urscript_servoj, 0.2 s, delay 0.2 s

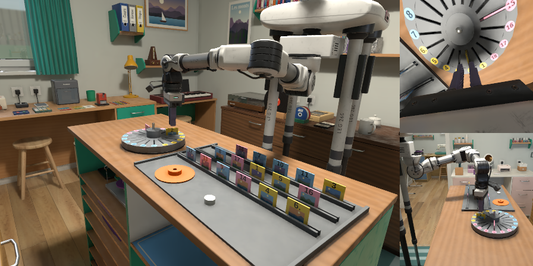R joints -7 105 93 103 77 84 -63, 599 -352 84, 1 -1 -100, -52 -85 0, 14. Torso joints 625. Base. Camera 1288 346 336, -74 -60 -29, -63 77 2
servoj([-0.1308, 1.8250, 1.6154, 1.7945, 1.3377, 1.4667, -1.1004])
rq_move(223)
set_torso([0.625])
set_base([0.000, 0.000, 0.0000])

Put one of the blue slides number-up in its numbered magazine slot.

servoj([-0.2571, 1.8312, 1.5482, 1.8187, 1.3161, 1.5199, -0.7534])
set_base([0.000, 0.000, 0.0001])
